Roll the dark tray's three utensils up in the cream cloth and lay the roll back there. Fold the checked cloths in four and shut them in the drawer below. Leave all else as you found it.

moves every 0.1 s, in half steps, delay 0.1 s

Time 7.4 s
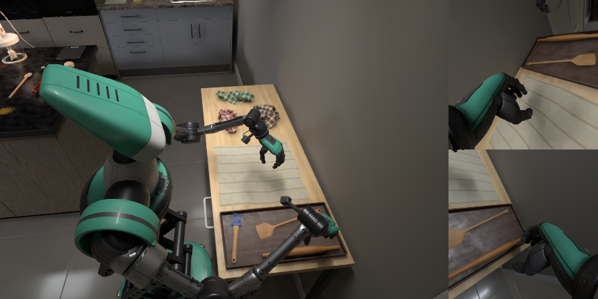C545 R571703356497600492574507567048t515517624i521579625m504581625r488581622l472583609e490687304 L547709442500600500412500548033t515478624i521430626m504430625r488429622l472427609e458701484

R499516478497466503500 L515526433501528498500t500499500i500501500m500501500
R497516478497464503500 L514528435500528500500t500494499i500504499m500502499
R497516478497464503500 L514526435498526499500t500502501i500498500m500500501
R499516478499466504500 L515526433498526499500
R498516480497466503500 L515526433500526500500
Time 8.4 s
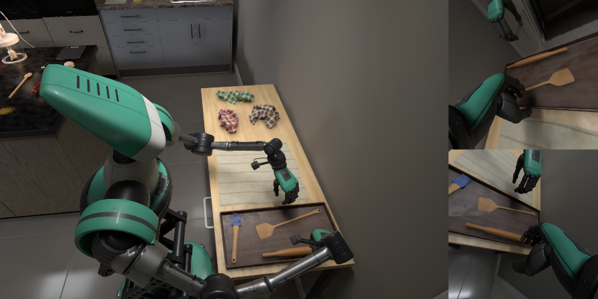C545 R570712345499599485520515597052t515514624i521581626m504580625r488581622l472583609e493682304 L556723409499600500445500584030t515476624i521431625m504431626r488430622l472428609e473702466

R499516478497464503500 L515526433500526500500
R498514480497466503500 L514524437500526500500
R498512482497474501500 L512520449498520499500
R498508489497482501500 L508514465498514499500
R499504496499490502500 L504506482
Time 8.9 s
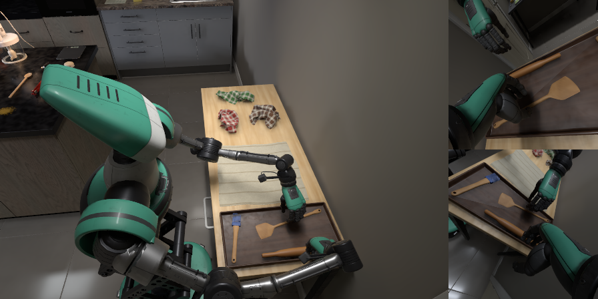C545 R570716340502599483494517598052t515514624i521581626m504580625r488581622l472583609e495678306 L560729394499600500463499593030t515476624i521431625m504431626r488430622l472428609e481699454

hold
hold
R498498499
hold
hold
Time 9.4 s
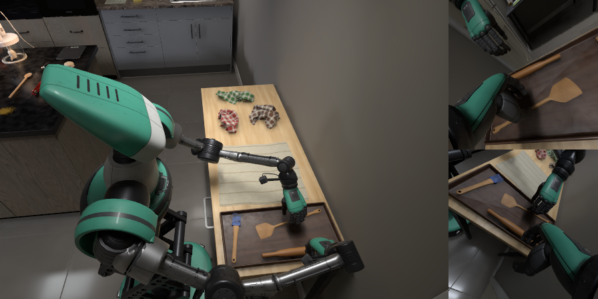C545 R570716339502599483489517598052t515514624i521581626m504580625r488581622l472583609e496677307 L560730392499600500466500594030t515476624i521431625m504431626r488430622l472428609e482699452

R500500500
L500504500
L499510502500502500500
L497512501
L497510501
L497510501
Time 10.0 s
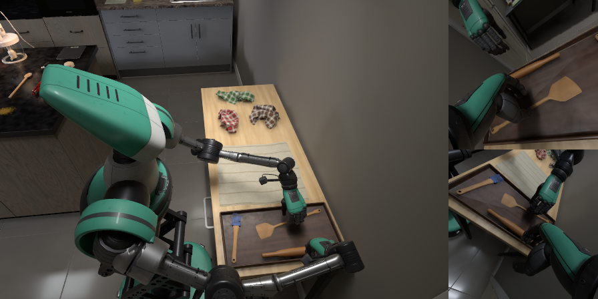C545 R570716339501599483489517598052t515514624i521581626m504580625r488581622l472583609e496677307 L560731392499600500466500594030t515476624i521431625m504431626r488430622l472428609e482699452

L499512502
L499512502
L497512501
L497512501501500498500
L499512502
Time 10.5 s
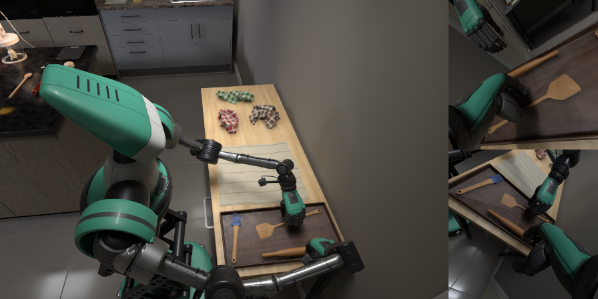C545 R570716339501599483489517598052t515514624i521581626m504580625r488581622l472583609e496677307 L560734392499600500466500594030t515476624i521431625m504431626r488430622l472428609e481700452

L500510500
L500510500
L498512499
L498512499
L500512500
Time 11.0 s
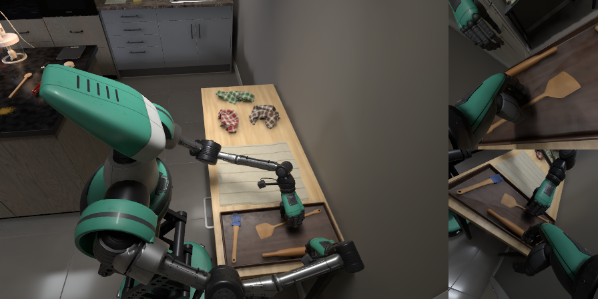C545 R570716339501599483489517598052t515514624i521581626m504580625r488581622l472583609e496677307 L560737393500600500466500594030t515476624i521431625m504431626r488430622l472428609e480701452

L500510500
L498510499
L498512499
L500512500
L500510500
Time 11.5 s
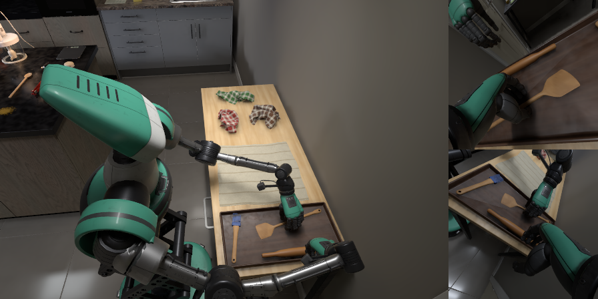C545 R570716339501599483489517598052t515514624i521581626m504580625r488581622l472583609e496677307 L560741393500600500466500594030t515476624i521431625m504431626r488430622l472428609e480702452

L500510500
L500500500m500499500
hold
hold
hold
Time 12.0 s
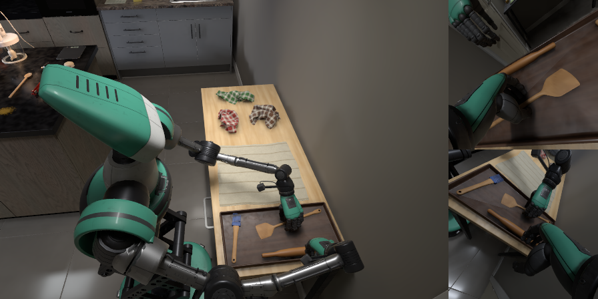C545 R570716339502599483489517598052t515514624i521581626m504580625r488581622l472583609e496677307 L559742393500600500466500594030t515476624i521431625m504431626r488430622l472428609e480702451

hold
hold
L499500502t500495500i500504500m500505500r500505500l500505500
hold
Lm500506500r500505500l500505500
Lt500495500i500504500m500506500r500505500l500505500
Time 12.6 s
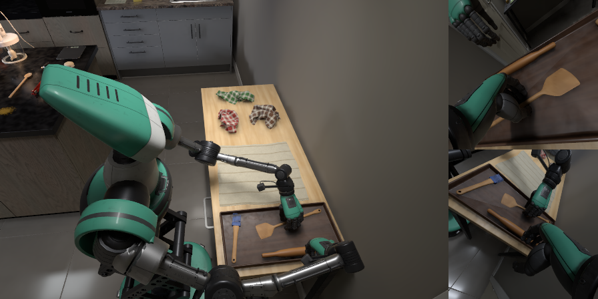C545 R570716339501599483489517598052t515514624i521581626m504580625r488581622l472583609e496677307 L560742393500600500466500594024t515473625i521434625m504434626r488433622l472432609e479702452

Lt500495500i500504500m500506500r500505500l500505500
Lm500506500r500505500l500505500
Lt500495500i500504501m500506500r500505500l500505500
Lt500494500i500504501m500506500r500505500l500505500
Li500505500m500506500r500505500l500505500
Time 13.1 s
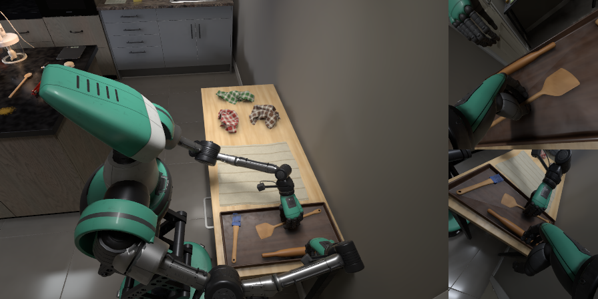C545 R570716339501599483489517598052t515514624i521581626m504580625r488581622l472583609e496677307 L560742393500600500466500594012t516468625i521439626m504443626r488441622l472440609e479702452

Lt499499499i500508499m500501499r500505500l500506500
Li500507499r500505500l500505500
Li500506500r500504500
Lt500492498i500501499m500503499r500505500l500504500
Lt501485497i500503498m500505499r500502499
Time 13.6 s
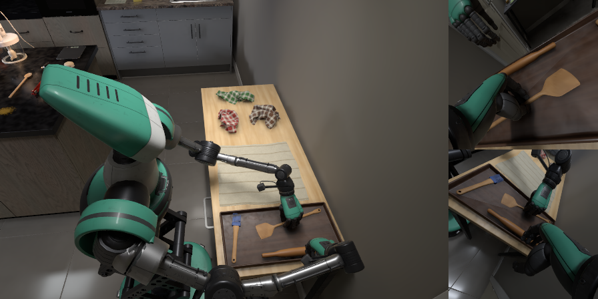C545 R570716339501599483489517598052t515514624i521581626m504580625r488581622l472583609e496677307 L560742393500600500466500594008t515469625i521446626m504445625r487448622l472447609e479702452

Lt502480494i499505496m500505498r500502499
Li499506497r501503498
Lm500505498
Lt501484495
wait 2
L500496500
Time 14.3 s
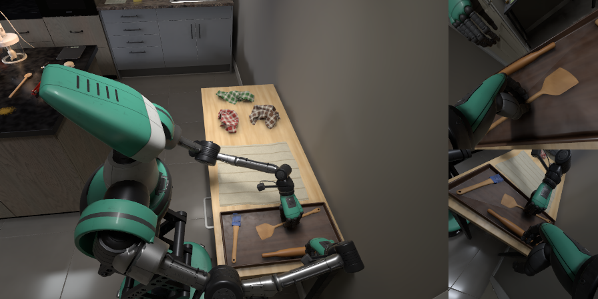C545 R570716339501599483489517598052t515514624i521581626m504580625r488581622l472583609e496677307 L560742393500600500466500594005t515466625i521445625m503446626r488448622l472449609e479702452

L500492500
L500484500
L500478500i500508497m501506497r500501500
L499474502500498500500
L499470504499494502500
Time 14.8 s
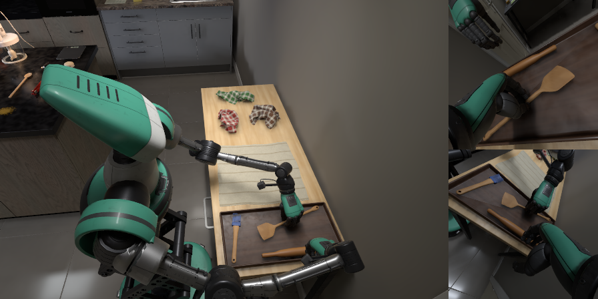C545 R570716339501599483489517598052t515514624i521581626m504580625r488581622l472583609e496677307 L560739393500600500466500594004t516465625i521444625m504446626r488451621l472449609e480701452

L494464517499484502500
L491456533500476500500
L484454552500472500500
L479456560500472500500t501491497m500502500r500501499l501498500
L477470560500470500500m500501500
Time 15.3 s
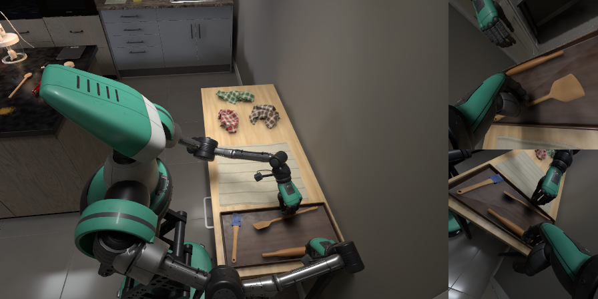C545 R570716339501599483489517598052t515514624i521581626m504580625r488581622l472583609e496677307 L557728401500600500450500587000t515457623i521448624m504450624r488450621l472449609e477702458

L482484547502476501500t500500502i500501502m500499502r500499500
Lm500500501l500499500
L498498506t500499501i500503500
Lt501495498i500505498m500502499
L500500500500500500500t500496499i500503499m500501500
